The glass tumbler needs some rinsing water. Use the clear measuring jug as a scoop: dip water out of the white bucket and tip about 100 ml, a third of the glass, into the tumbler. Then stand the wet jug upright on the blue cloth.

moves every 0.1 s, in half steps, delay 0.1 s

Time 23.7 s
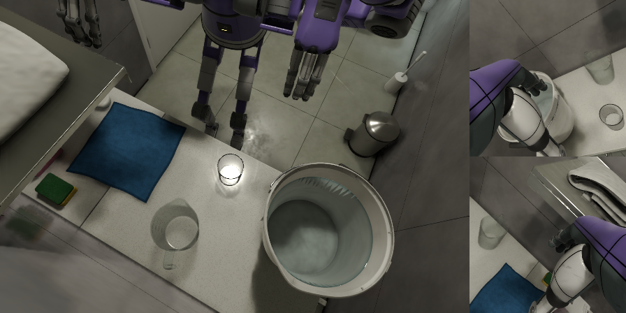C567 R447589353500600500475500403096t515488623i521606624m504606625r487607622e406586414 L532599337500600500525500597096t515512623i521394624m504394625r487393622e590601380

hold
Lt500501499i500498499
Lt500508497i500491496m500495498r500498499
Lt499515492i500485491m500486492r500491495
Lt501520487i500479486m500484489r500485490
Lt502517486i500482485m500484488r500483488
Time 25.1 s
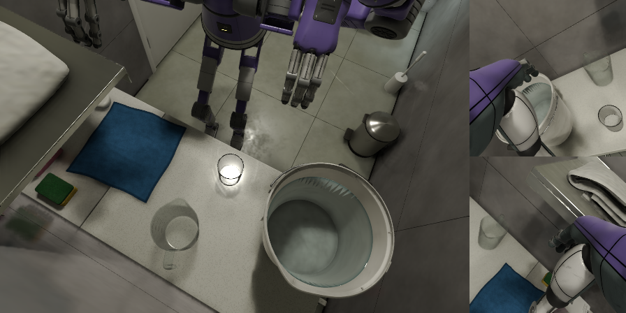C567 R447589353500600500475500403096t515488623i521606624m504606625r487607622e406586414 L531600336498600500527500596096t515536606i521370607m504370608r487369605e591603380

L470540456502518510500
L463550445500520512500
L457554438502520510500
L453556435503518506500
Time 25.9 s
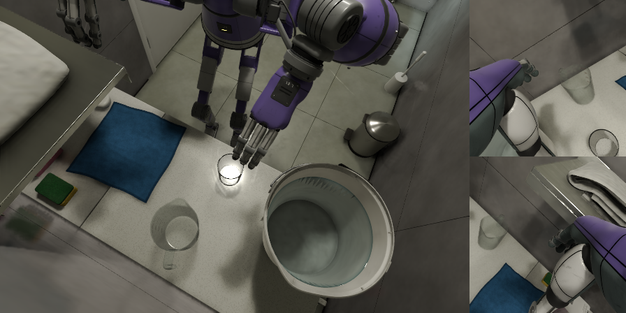C567 R447589353500600500475500403096t515488623i521606624m504606625r487607622e406587414 L511622311493600507552498585096t515536606i521370607m504370608r487369605e579611367

L440550441501514492500
L438552441501514494500
L436554442499516496500
L436556444498516498500
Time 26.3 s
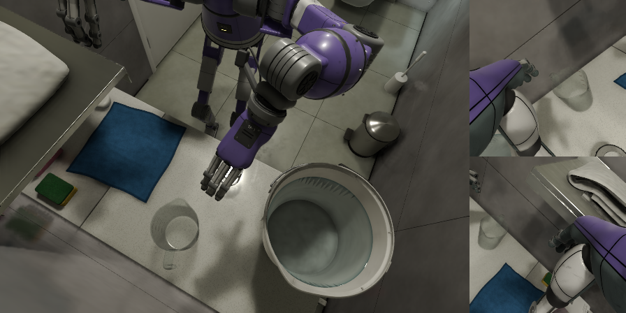C567 R447589353500600500475500403096t515488623i521606624m504606625r487607622e406587414 L500631300499600509560494580096t515536606i521370607m504370608r487369605e564614359

L438558445496516501500
L439556447494516503500e432520483
L440556453494514503500
L440560457494512501500
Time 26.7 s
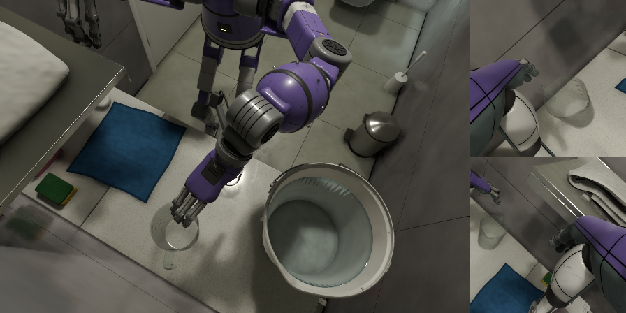C567 R447589353500600500475500403096t515488623i521606624m504606625r487607622e406586414 L487644289499600507569496572096t515536606i521370607m504370608r487369605e548619355

L443560461492510501500
L445558464490508502500
L453552471490506502500
L460542478492504501500
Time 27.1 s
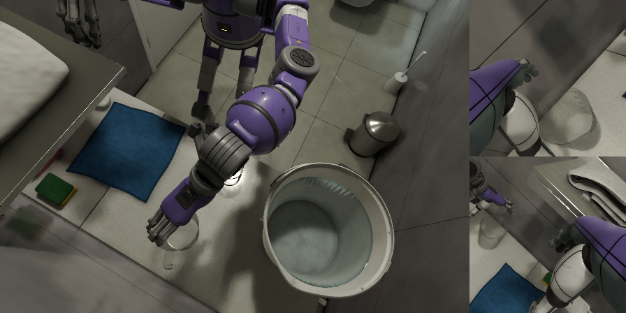C567 R447589353500600500475500403096t515488623i521606624m504606625r487607622e406586414 L475657281499600502574500567096t515536606i521370607m504370608r487369605e533625354

L471530485494502503500
L482520491
L493510493
L495504497498500500500
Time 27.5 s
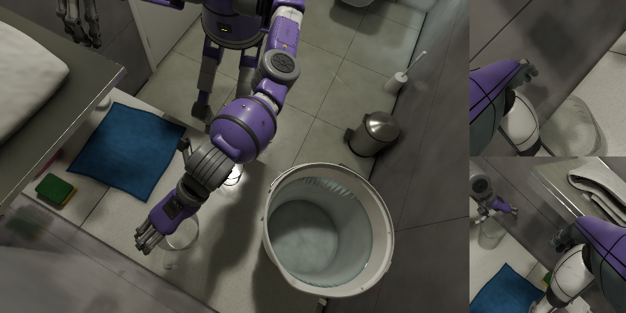C567 R447589353500600500475500403096t515488623i521606624m504606625r487607622e406586414 L469662278497600499575503566096t515536606i521370607m504370608r487369605e527627355

L498500500
hold
hold
hold
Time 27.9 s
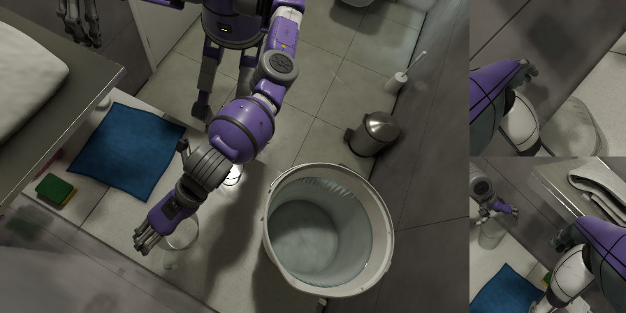C567 R447589353500600500475500403096t515488623i521606624m504606625r487607622e406586414 L469663277497600498575503566096t515536606i521370607m504370608r487369605e528628355

L500508500500502500500
L502518500500506500500
L502530498500508500500
L500538498500508500500
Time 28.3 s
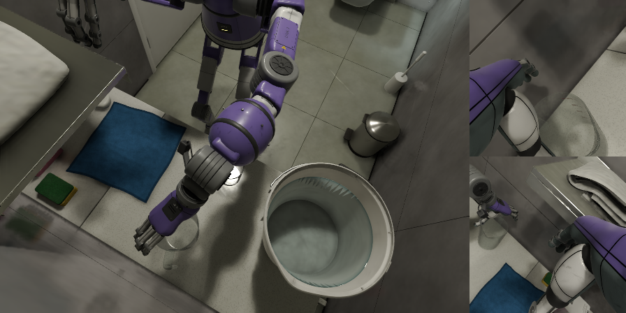C567 R447589353500600500475500403096t515488623i521606624m504606625r487607622e406586414 L469666277497600498577504563096t515536606i521370607m504370608r487369605e527630355

L498542500
L500538500500502500500
L502528500
L500516500
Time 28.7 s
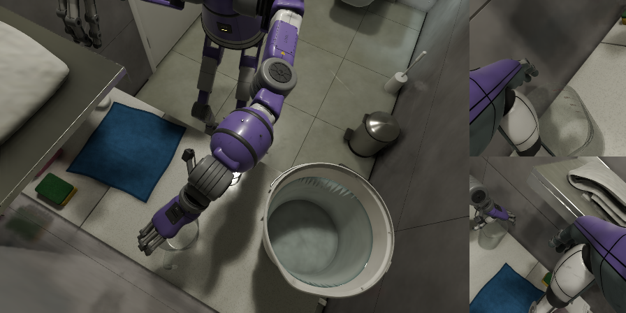C567 R447589353500600500475500403096t515488623i521606624m504606625r487607622e406586414 L469674277497600498579503561096t515536606i521370607m504370608r487369605e528634354

hold
L500504500
hold
hold
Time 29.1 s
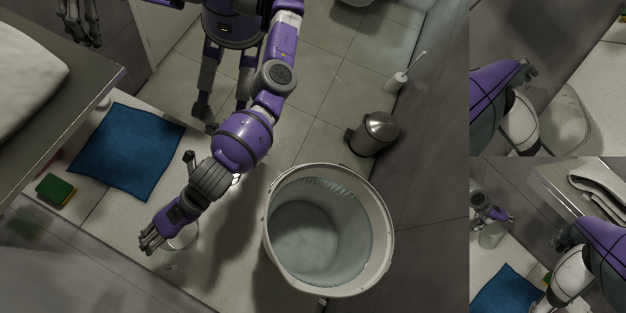C567 R447589353500600500475500403096t515488623i521606624m504606625r487607622e406586414 L469675277497600498579503561096t515536606i521370607m504370608r487369605e529635354

Lt500498503i500503503m500503503r500503503
Lt500496505i500505505m500505505r500505505
Lr500505505
Lt500497503i500506504m500505504r500506505
Lt500497502i500507505m500505504r500507505
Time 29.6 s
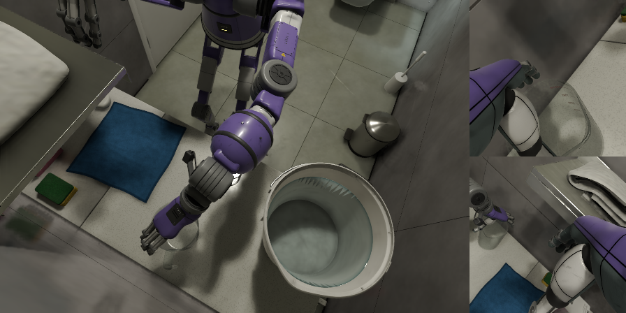C567 R447589353500600500475500403096t515488623i521606624m504606625r487607622e406586414 L469675277497600498579503561096t515532611i521375611m504374613r487374610e529635354

Lt500497502m500505504r500507505
Lt500497502i500504503m500505504r500506504
Lt500497502i500505504m500505504r500506504
Lt500497502m500505504r500506504
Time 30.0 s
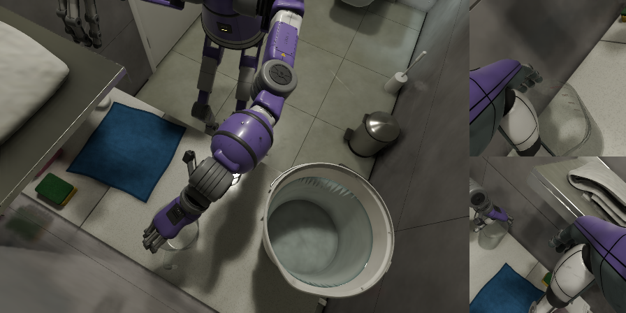C567 R447589353500600500475500403096t515488623i521606624m504606625r487607622e406586414 L469675277497600498579503561096t515528613i521381616m504380617r487382615e529635354

Lt500496502i500505503m500506503r500505503
Lt500496503i500507504m500506504r500506503
Lt500495502m500506503r500506503
Lt500495503i500503502m500505503r500505503
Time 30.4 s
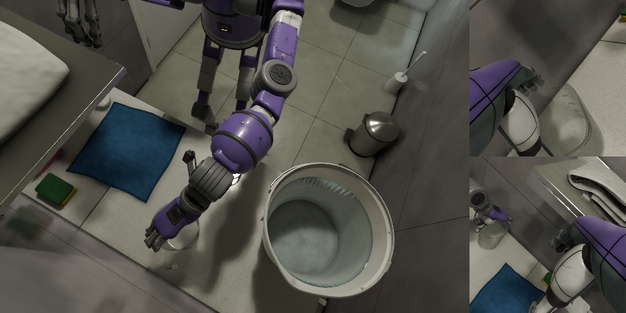C567 R447589353500600500475500403096t515488623i521606624m504606625r487607622e406586414 L469675277497600498579504561096t515523617i521388621m504388623r488390620e528635354

Li500499499m500506503r500504502
Lt500498501i500504501m500501500r500503501
Lt500493503i500508503m500503500
Lt500487504i500510504m500505500r500503501
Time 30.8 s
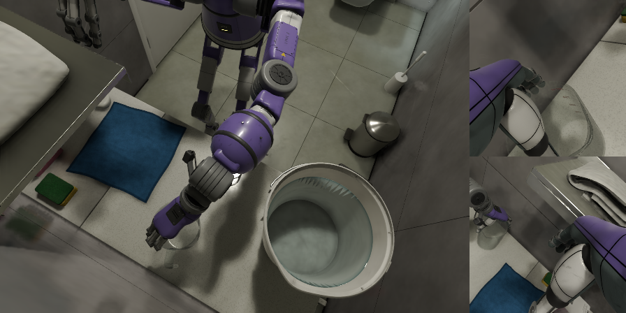C567 R447589353500600500475500403096t515488623i521606624m504606625r487607622e406586414 L469675277497600498579504561096t516520619i521390621m504390623r487393621e529635354

Lt499486504i500509503
Li500510503m500506501r500504501
L498502500t497490503i499512504m501507501r500505501
Lt497491502m501508501r501506502
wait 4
Lt496491502
hold
hold
L500500500
L498494502500498500500
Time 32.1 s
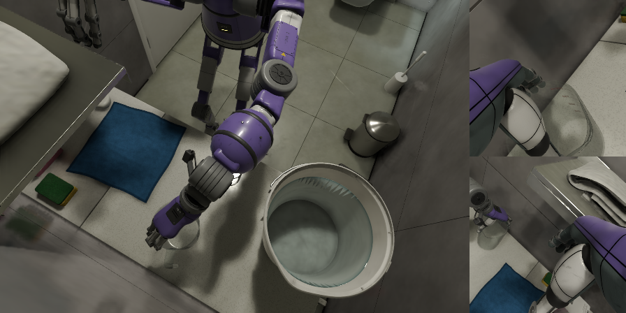C567 R447589353500600500475500403096t515488623i521606624m504606625r487607622e406586414 L469675277497600498579503561096t516517620i521388621m504389623r487391621e529634354

L495488505500496500500t496492502m501509502r501507502
L487482516500488500500
L480482528500480500500e538484496
L470488539498474500500
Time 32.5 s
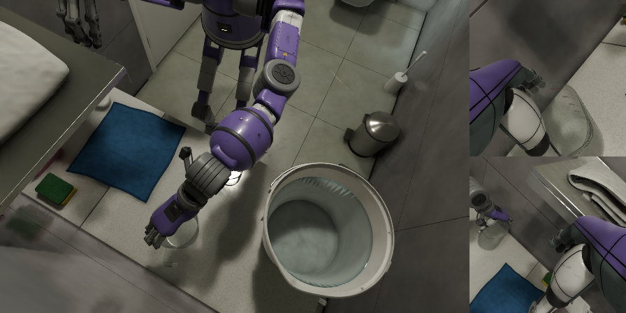C567 R447589353500600500475500403096t515488623i521606624m504606625r487607622e406587414 L467672280498600498575503566096t515518620i521389621m504389623r487392621e533633353

L463494549498468500500
L460498553500464502500
L462500551502466502500
L469504544502472500500
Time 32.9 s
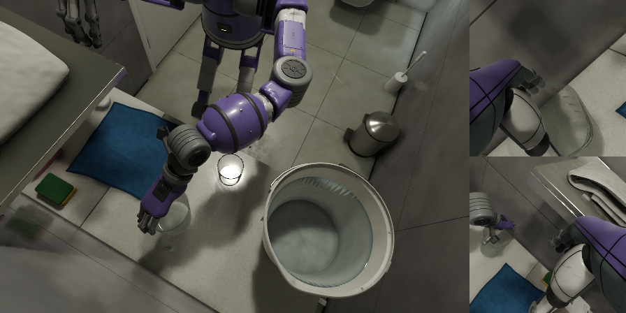C567 R447589353500600500475500403096t515488623i521606624m504606625r487607622e406586414 L460672290498600497557504582096t515518620i521389621m504389624r487392621e537629353

L477508532500478500500t497492502m501508501
L485512519500486500500
L491512510500494500500
L497510505500498500500
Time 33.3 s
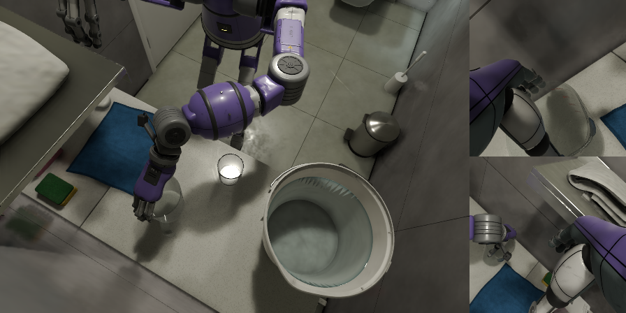C567 R447589353500600500475500403096t515488623i521606624m504606625r487607622e406587414 L455673296499600497545503589096t515519620i521389621m504389623r488392621e535629354

L500506502
L500504500
hold
hold
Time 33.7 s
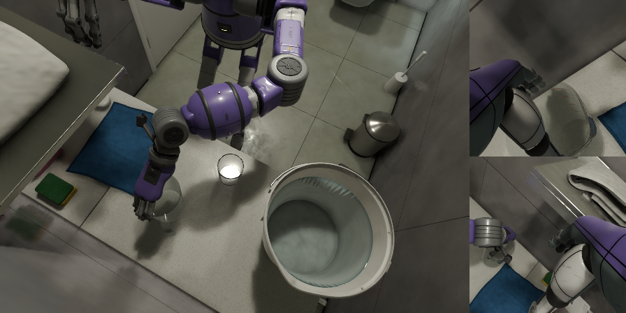C567 R447589353500600500475500403096t515488623i521606624m504606625r487607622e406587414 L455675296499600497545503589096t515519620i521389621m504389623r488392621e535629354

hold
Lt498496501i500506502m500504501r500503501
Lt501500500i500501500m500500501r500500501
Lt500501499i500499499m500499499r500499499
Lt500501499i500498499m500498499r500499499
Lt499502499i500498499m500498498r500498498
Lt499503499i500497499m500497498r500497498
Lt500507495i500492495m500492494r501492495
Lt501511492i500488490m500490491r500484488
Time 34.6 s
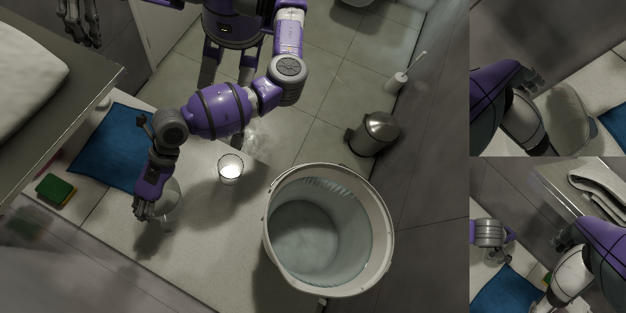C567 R447589353500600500475500403096t515488623i521606624m504606625r487607622e406587414 L455675296499600497545503589096t515523618i521385619m504385621r487388619e535629354

Lt501513489i500489490m500488490
Lt500508493i500490491m500489491r500492493
Lt499504495r500493494
hold
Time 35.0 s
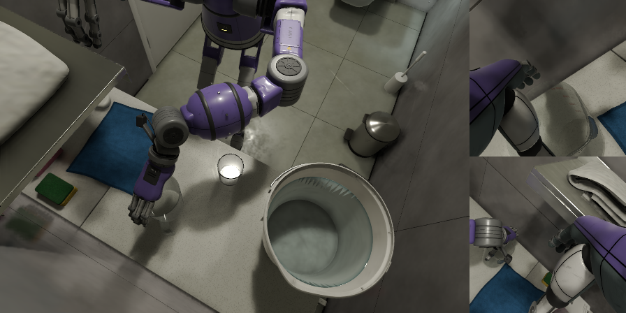C567 R447589353500600500475500403096t515488623i521606624m504606625r487607622e406587414 L455675296499600497545503589096t516536608i521372608m504372610r487374608e535629354

hold
hold
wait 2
L500498500
L500492500
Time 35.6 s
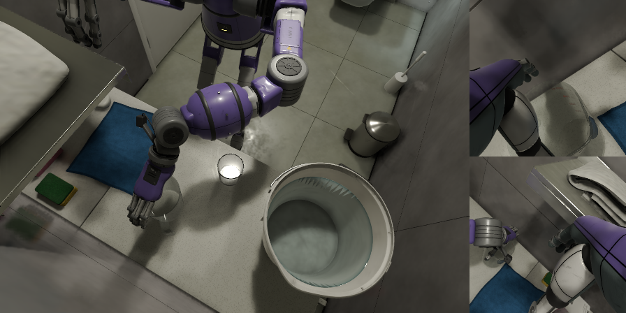C567 R447589353500600500475500403096t515488623i521606624m504606625r487607622e406587414 L455675296499600497545503589096t515536606i521370607m504369608r487369604e535629354

L500478500e498480502
L500462500
L500450500
L500448500
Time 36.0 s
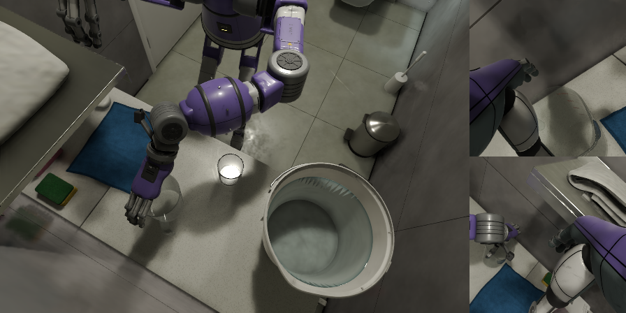C567 R447589353500600500475500403096t515488623i521606624m504606625r487607622e406586414 L455668296499600497545503589096t515536606i521370607m504369608r487369604e534625354

L500452500
L500468500
L500482500
L500492500
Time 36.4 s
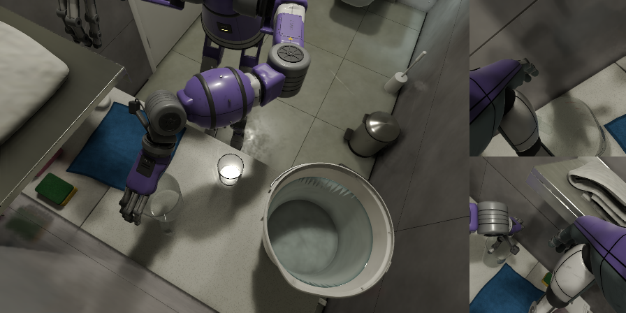C567 R447589353500600500475500403096t515488623i521606624m504606625r487607622e406586414 L455660296499600497545503589096t515536606i521370607m504369608r487369604e533622355

hold
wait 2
Lt505497502
Lt533476511i501496498m500497500r500499500
Lt560444506i503493496m500490500r499497500
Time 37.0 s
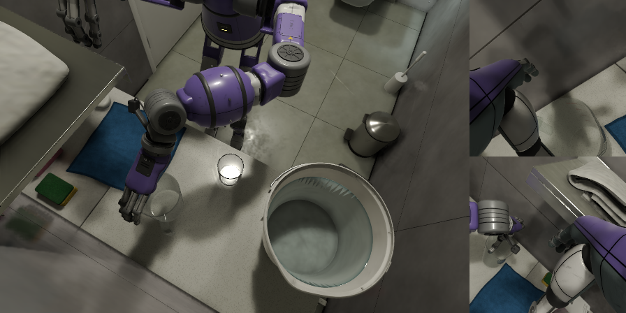C567 R447589353500600500475500403096t515488623i521606624m504606625r487607622e406586414 L455660296499600497545503589096t518535607i521370607m504369608r487369604e533621355

Lt562412487i504491494m501481495r497491497
Lt530397465i504491492m501481493r496491496
Lt489411461i503493494m501491497r496491494
Lt474445473
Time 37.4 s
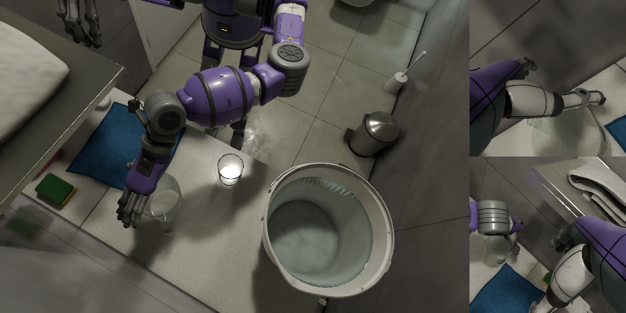C567 R447589353500600500475500403096t515488623i521606624m504606625r487607622e406586414 L455660296499600497545503589054t583421584i526358598m504347602r483358600e533621355

Lt482479490i500502502
Lt492495498i499519513m500511508r500503503
Lt499502503i497542515m500534516r502521514
Lt500504505i497551506m500552510r503544515
